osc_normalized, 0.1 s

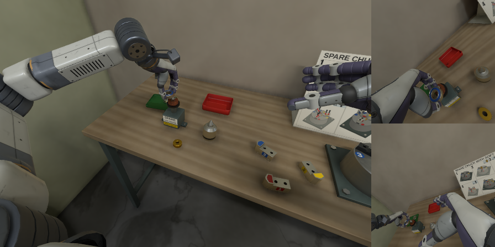R 422 -43 1183, 21 89 -42, 98 -22 1, 96, tips 15 -12 123, 21 106 124, 4 106 125, -13 107 122, -28 104 102. L 558 299 1008, 0 0 -100, -100 7 0, 33, tips 14 -22 124, 24 -70 125, 7 -70 125, -10 -43 56, -22 -42 51. Camera 127 34 1319, 67 31 -68, 42 -91 0

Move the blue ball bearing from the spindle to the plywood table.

[0.000, 0.000, 0.000, 0.000, 0.000, 0.000, -1.00, 0.000, 0.000, 0.000, 0.000, 0.000, 0.000, 0.000, 0.000, 0.000, 0.000, 0.000, 0.000, 0.000, 0.000, 0.000, -0.103, 0.000, -0.109, 0.000, 0.000, 0.000, 0.63, 0.000, 0.000, 0.000, 0.000, 0.000, 0.000, 0.000, 0.000, 0.000, 0.000, 0.000, 0.000, 0.000, 0.000, 0.000]
